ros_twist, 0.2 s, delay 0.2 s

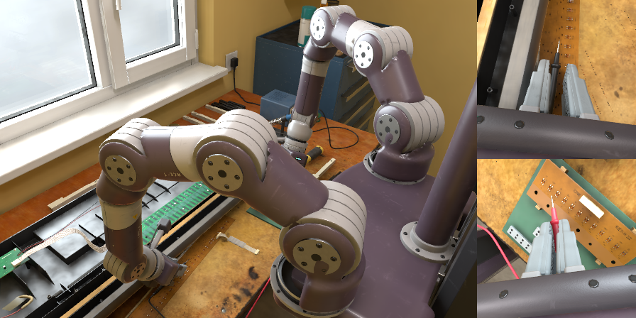R 355 -243 827, -1 42 -91, 73 -62 -29, 9. L 415 143 788, 8 -65 -75, -100 -4 -7, 19. Base. Camera -62 572 1553, 48 -67 -57, -80 -60 4

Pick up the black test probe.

right_twist: {linear: {x: 0.000, y: 0.000, z: 0.000}, angular: {x: 0.00, y: 0.00, z: 0.00}}
right_gripper: {position: 0.000}
left_twist: {linear: {x: 0.000, y: -0.001, z: -0.020}, angular: {x: 0.00, y: 0.00, z: 0.00}}
left_gripper: {position: 0.019}
cmd_vel: {linear: {x: 0.000, y: 0.000}, angular: {z: 0.00}}
